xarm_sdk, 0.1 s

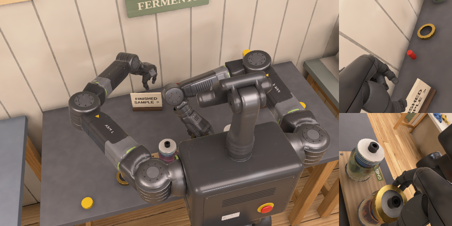R 289 8 140, 0 -1 -100, -73 -68 1, 71, tips 15 3 124, 24 90 126, 6 88 125, -10 40 66, -21 40 59. L 619 137 155, 0 1 -100, -71 70 0, 18, tips 15 -23 124, 16 -69 126, 7 -43 74, -10 -40 66, -21 -39 59. Base. Camera -426 250 1134, 65 -12 -75, -23 -97 -5
right.set_servo_cartesian([288.9, 7.6, 140.5, 179.6, -0.5, -47.1])
right.set_gripper_position(630)
right.move_thumb(14.7, 2.9, 124.5)
right.move_index(23.7, 89.6, 125.7)
right.move_middle(6.0, 88.4, 125.2)
right.move_ring(-9.8, 40.0, 65.9)
right.move_little(-21.1, 39.6, 59.2)
left.set_servo_cartesian([618.7, 137.3, 155.5, 179.8, 0.3, -134.8])
left.set_gripper_position(159)
left.move_thumb(15.3, -23.4, 124.2)
left.move_index(15.5, -69.4, 126.0)
left.move_middle(6.5, -43.4, 73.8)
left.move_ring(-9.7, -40.5, 66.3)
left.move_little(-21.2, -39.3, 59.2)
base.move(0.0, 0.0, 0.0)

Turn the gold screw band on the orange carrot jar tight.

right.set_servo_cartesian([290.0, 7.9, 138.5, 179.6, -0.6, -50.1])
right.move_thumb(14.8, 2.2, 124.5)
right.move_index(23.7, 88.6, 125.7)
right.move_middle(6.1, 89.0, 125.1)
right.move_ring(-9.9, 39.9, 65.7)
right.move_little(-20.8, 39.6, 59.1)
left.set_servo_cartesian([618.8, 137.4, 155.4, 179.8, 0.3, -134.8])
left.set_gripper_position(162)
left.move_thumb(15.5, -23.3, 124.1)
left.move_index(15.4, -69.2, 125.9)
left.move_middle(6.5, -43.3, 73.8)
left.move_ring(-9.8, -40.6, 65.5)
left.move_little(-20.7, -38.6, 58.5)
base.move(0.1, 0.1, 0.0)
